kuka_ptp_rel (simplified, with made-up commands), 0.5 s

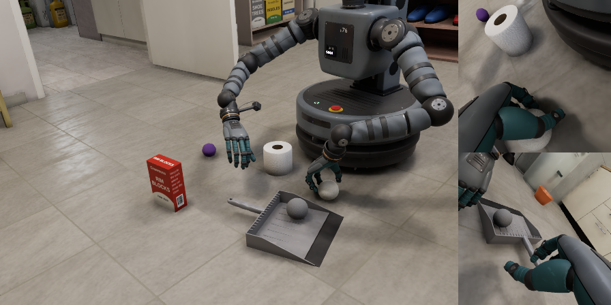R joints 55 33 -73 76 99 -36 -55, 512 -27 119, 18 21 -96, 29 92 26, 33, tips 58 38 118, 21 77 125, 4 95 125, -13 79 122, -28 67 109. L joints 25 52 -53 103 71 -64 -41, 318 171 35, -14 21 -97, -18 96 23, 33, tips 58 -38 118, 21 -78 125, 4 -95 125, -12 -79 122, -27 -67 109. Torso joints 24. Camera 1170 962 762, -47 -76 -45, -83 56 -8

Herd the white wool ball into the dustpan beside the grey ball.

R: GRIP(33.5)
L: PTP_REL {A1 -4.23, A2 9.59, A3 3.01, A4 -1.39, A5 8.33, A6 4.65, A7 -14.44}
L: GRIP(33.0)
L: SET_index({index_x 0.1, index_y -0.3, index_z 1.0})
